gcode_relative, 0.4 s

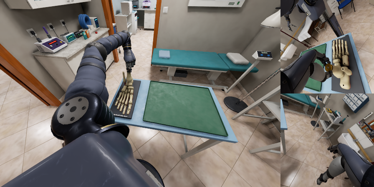R 384 -492 285, 0 0 -100, 99 -17 0, 96, tips 15 -12 123, 21 106 124, 4 106 125, -13 107 122, -28 104 102. L 423 596 186, 0 -1 -100, 40 91 0, 21, tips 16 -29 124, 24 -65 126, 6 -65 125, -10 -43 56, -22 -42 51. Base. Head 51 48. Camera 100 62 591, 43 52 -74, 77 -63 0

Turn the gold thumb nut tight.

T1 G91 G1 X-0.4 Y-0.3 Z0.1
T2 G91 G1 X-0.3 Y0.1 Z0.3 A0.0 B0.0 C0.0 S24.3
T2 M100 (thumb) 0.0 20.4 6.0
T2 M100 (index) 2.1 -14.2 3.8
T2 M100 (middle) -0.1 -9.3 3.9
